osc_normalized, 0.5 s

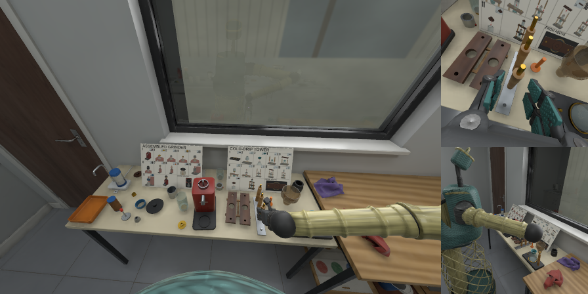R 574 -75 127, 59 16 -79, 27 -96 0, 48. Base. Camera 134 24 840, 76 23 -60, 29 -96 0

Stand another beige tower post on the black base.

[0.096, 0.026, -0.139, 0.000, 0.000, 0.000, 0.15, 0.000, 0.000, 0.000]
